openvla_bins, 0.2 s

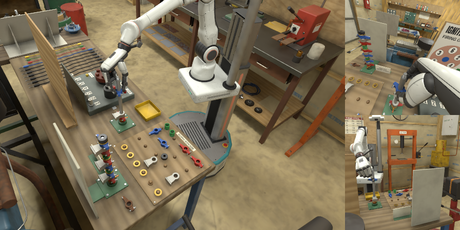R -269 -127 1154, 13 89 43, -86 31 -40, 13, tips 22 42 177, 22 88 179, 9 64 89, -14 61 79, -31 60 72. Base. Camera 983, 8 -70 -71

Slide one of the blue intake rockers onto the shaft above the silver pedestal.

125 151 151 132 108 108 0 128 128 128 128 128 128 128 128 128 128 128 128 128 128 128 128 128 128
